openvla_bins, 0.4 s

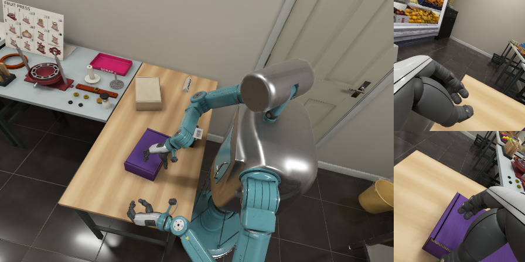R -194 153 1034, -18 76 62, -93 -33 14, 88, tips 15 -4 125, 21 98 126, 4 98 126. L -247 297 898, -51 -37 77, 86 -30 42, 13, tips 15 -33 124, 21 -60 125, 5 -60 125. Base. Camera 1070, 16 -61 -77

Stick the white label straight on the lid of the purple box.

128 128 128 128 128 128 231 128 128 128 128 128 128 128 128 128 128 128 128 128 128 128 35 128 128 128 128 128 128 128 128 128 105 185 128
